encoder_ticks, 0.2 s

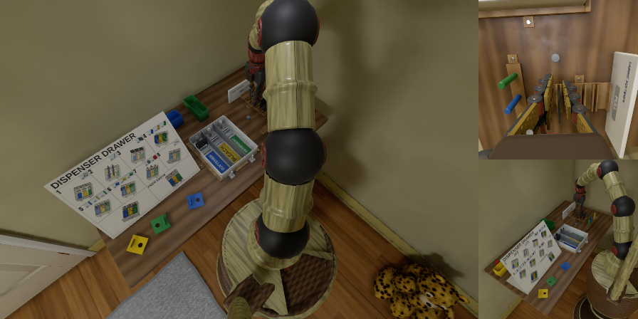R joints 38 26 24 79 0 51 -129, 536 -399 115, -1 1 -100, 100 0 -1, 15. Torso joints 203. Base. Camera 27 143 857, 36 -32 -87, -66 -75 0
2486,2349,2317,2952,2051,2630,581,15,203,0,0,2048

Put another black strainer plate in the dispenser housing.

2524,2399,2294,2890,2044,2659,548,15,203,0,0,2048
